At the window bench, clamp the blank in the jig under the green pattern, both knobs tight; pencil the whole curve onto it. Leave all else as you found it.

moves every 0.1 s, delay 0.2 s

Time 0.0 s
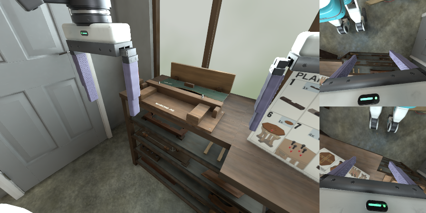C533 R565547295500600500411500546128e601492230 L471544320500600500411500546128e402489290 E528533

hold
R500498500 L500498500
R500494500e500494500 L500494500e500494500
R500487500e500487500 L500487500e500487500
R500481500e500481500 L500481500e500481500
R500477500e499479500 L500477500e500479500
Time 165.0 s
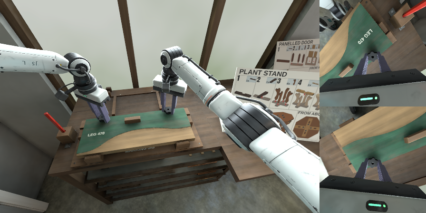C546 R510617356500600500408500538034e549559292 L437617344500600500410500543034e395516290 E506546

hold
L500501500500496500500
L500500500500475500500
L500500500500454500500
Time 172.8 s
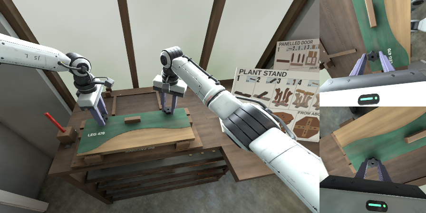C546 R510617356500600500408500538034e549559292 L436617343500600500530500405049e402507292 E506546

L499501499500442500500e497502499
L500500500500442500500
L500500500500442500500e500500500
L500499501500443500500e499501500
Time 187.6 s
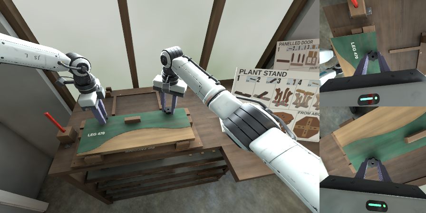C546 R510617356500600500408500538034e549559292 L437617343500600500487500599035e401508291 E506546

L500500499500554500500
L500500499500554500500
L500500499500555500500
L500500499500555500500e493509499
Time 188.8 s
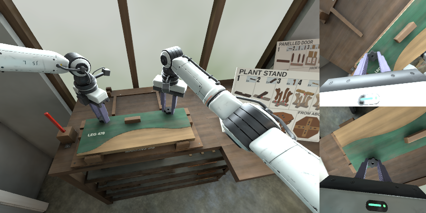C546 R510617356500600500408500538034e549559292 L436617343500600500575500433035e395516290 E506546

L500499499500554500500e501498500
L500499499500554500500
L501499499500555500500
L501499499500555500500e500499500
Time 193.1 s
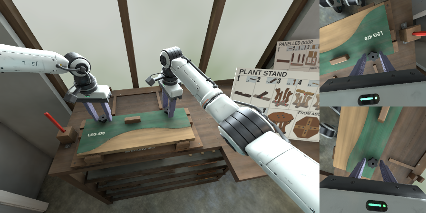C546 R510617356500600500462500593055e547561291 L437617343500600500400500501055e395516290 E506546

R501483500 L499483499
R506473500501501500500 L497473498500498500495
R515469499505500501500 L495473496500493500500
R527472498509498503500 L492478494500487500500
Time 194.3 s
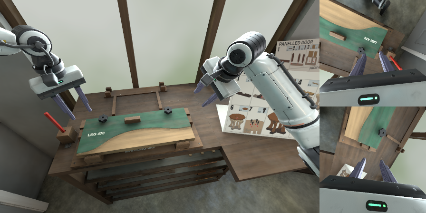C546 R548590351488589544458455579055e600571276 L421594331502600500438501421050e380507270 E506546

R549480482509498502500 L471478477498449500500
R548480479509499502500 L470478477498449500500
R548480477509499502500 L470478477498449500500
R548480477509499501500e529493447 L471478478498451500500e484524472
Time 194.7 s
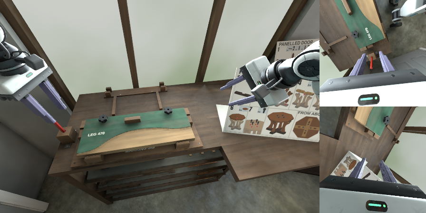C546 R568583345484581556458443570055e615572261 L410585323503600501501501400050e373509258 E506546

R546481478508499501500e523492447 L473479480498455500500e487529478
R541483480507499501500e518491450 L475482482498459500500
R532486485506499501500 L478484484498464500500
R522491490504500500500 L481486486498469501500
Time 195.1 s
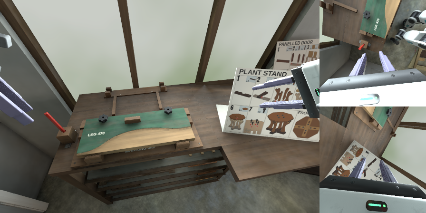C546 R588574335481572566458433561055e628569238 L398576313504600501566498425050e366520246 E506546

R512496495 L484489489498475501500
L487492491499481501500
L491494494499486501500
R500500500500500500500 L494496496499491501500
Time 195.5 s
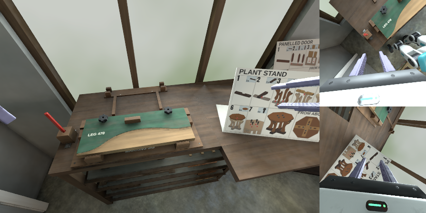C546 R596570331480569570458429557055e631567226 L390570307504600501593497463050e364534242 E506546

hold
L500500499500499500500
L500500500
hold
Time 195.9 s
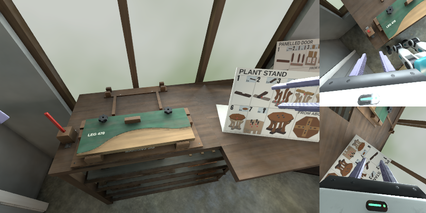C546 R596570331480569570458429557055e631567226 L389569306503600501596497471050e364535242 E506546

B500500499
B500500489
B500500472
R501500500 L501500501 B500500456
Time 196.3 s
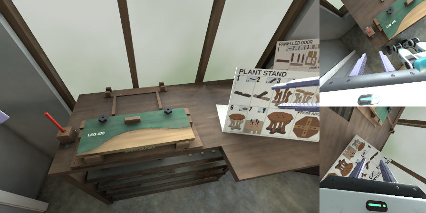C546 R596570331480569570458429557055e631567226 L389569306503600501596497471050e364535242 E506546

R502500500 B500500449
B500500452
L500500500 B500500466
B500500485
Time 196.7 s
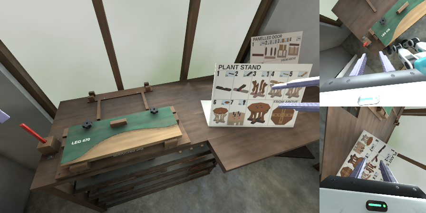C546 R596570331480569570458429557055e631567228 L389569306503600501596497471050e363534240 E506546

R498500501 L499500499
hold
R500500500
hold
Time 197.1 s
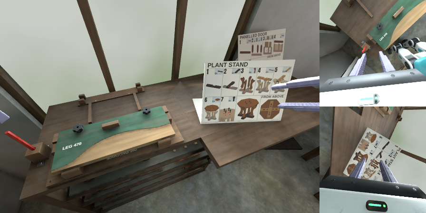C546 R596570331480569570458429557055e631567226 L389569306503600501596497471050e364534242 E506546

hold
hold
L497504501500496500500
L493509501500491500500
L489515502499485500500e500514498
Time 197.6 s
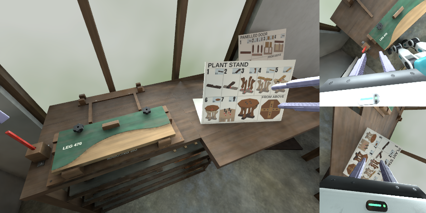C546 R596570331480569570458429557055e631567226 L389569306503600501596497471050e364536242 E506546

L487518503499481499500e500516496
L484522504500477499500e501519497
L482524504500475500500e501518496
L484521503499477500500e501512496
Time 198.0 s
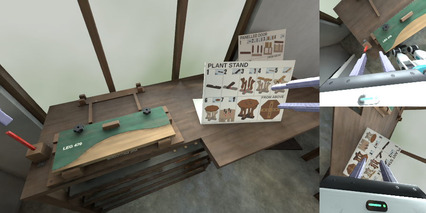C546 R596571331480569570458429557055e631567226 L384575307504600501600496491050e364541242 E506546

L487517503499481500500e501509497
L490513502500485500500e500505495
L493510501500490500500
L496505501500495501500
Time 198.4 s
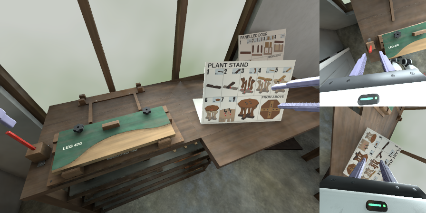C546 R596571331480569570458429557055e631567226 L377585309504600501596496528050e364548239 E506546

hold
hold
hold
hold
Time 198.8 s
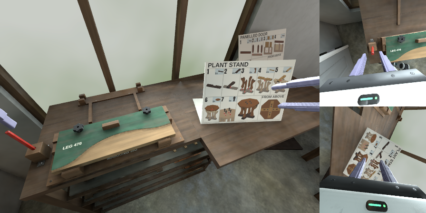C546 R596570331480569570458429557055e631567226 L375586309503600501594496534050e364547239 E506546

L502499501500501500500
L504499503
L505499505500502500500e500498503
L505499506500503500500e501500507
L506499506500503500500e500496505
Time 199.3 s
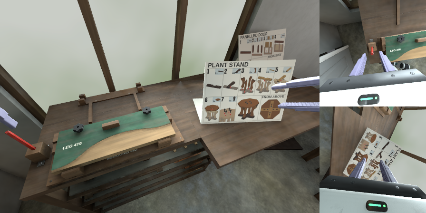C546 R596570331480569570458429557055e631567226 L377586310503600501594497533050e364546240 E506546

L507498506500503500500e500493506
L508498506501503501500e500494504
L507497507501503501500e500492505
L506498506e500491505
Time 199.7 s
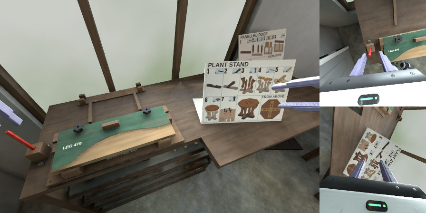C546 R596570331480569570458429557055e631567226 L379585312503600501596497529050e364544242 E506546

L503497505500502501500e500491504
L502497503e499489502
L501497502501501501500e500489499
Re500500501 L499497501500500501500e499489498
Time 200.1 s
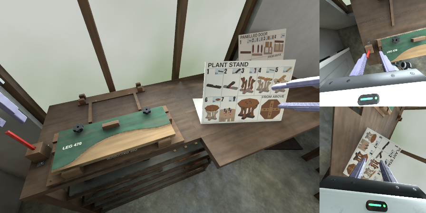C546 R596570331480569570458429557055e631567226 L381585314501600501597498526050e364541244 E506546

L497498499
L495498498500499501500
L495501496500498500500
L495501495500498500500e498490492
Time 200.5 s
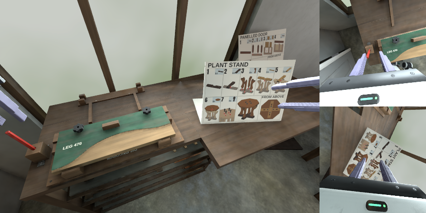C546 R596570331480569570458429557055e631567226 L381583315500600501597500525050e364535243 E506546

Re499501501 L494501494500497499500e499496492
L494502495500497499500e499498492
L493503494500497499500e498497491
L495504493500497498500e498499492
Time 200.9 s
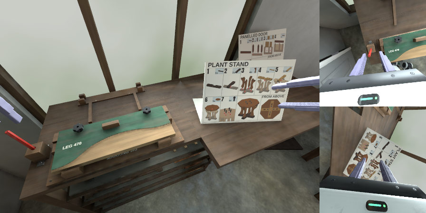C546 R596570331480569570458429557055e631568226 L378584313500600502596499529050e363532239 E506546

L496503495500497498500
L497504495
L498504496499499499500
L498502497500499499500e499502498
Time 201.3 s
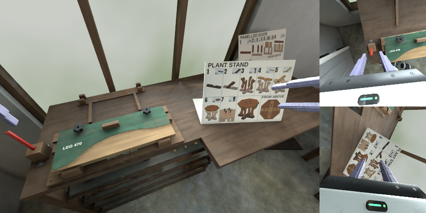C546 R596570331480569570458429557055e631568226 L376585310502600502594497533050e363531236 E506546

hold
L500500499500499500500
hold
hold
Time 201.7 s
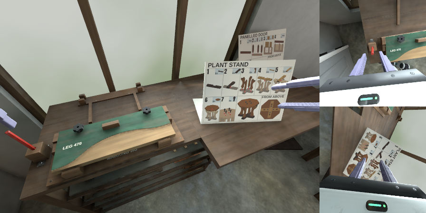C546 R596570331480569570458429557055e631568226 L376586309503600501594496534050e363531235 E506546

hold
hold
hold
L499501501
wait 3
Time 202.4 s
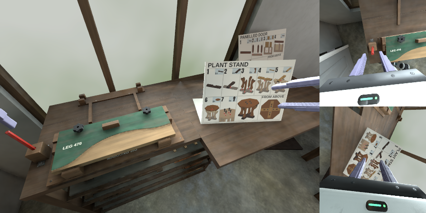C546 R596570331480569570458429557055e631568226 L375586309503600501594496535050e363531235 E506546

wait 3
L501514499
L501529499501500500500
L501537500
L502537500
L502535500
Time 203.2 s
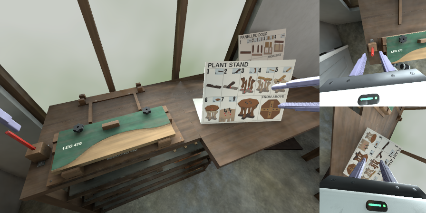C546 R596570331480569570458429557055e631568226 L376593309503600501594496535050e363531234 E506546

L501532500
L501529501
L501525501
L501515500
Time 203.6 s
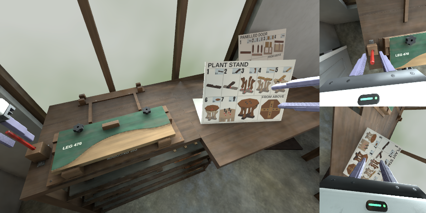C546 R596570331480569570458429557055e631568226 L376610309503600502594496535050e363531235 E506546

hold
hold
L500500500500500500460
L500500500500500500460
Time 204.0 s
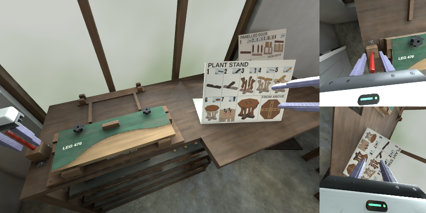C546 R596570331480569570458429557055e631568226 L377615309503600502594496535050e363532235 E506546

L500500500500501500460
hold
L500500500500500500460
hold
hold
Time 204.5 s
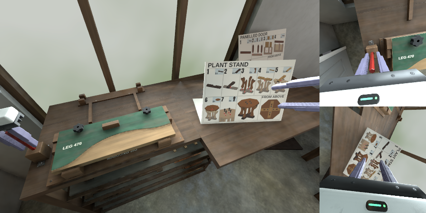C546 R596570331480569570458429557055e631568226 L377615309503600502594496534011e363532235 E506546

hold
hold
hold
hold
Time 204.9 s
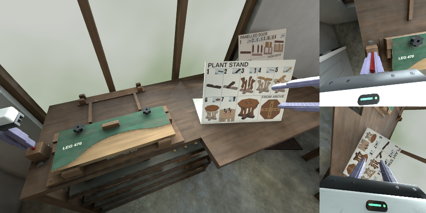C546 R596570331480569570458429557055e631568226 L377615309503600502594496534011e363532235 E506546

hold
L499486500
L499472499
L499461499
L501456500
L512458502500500499500
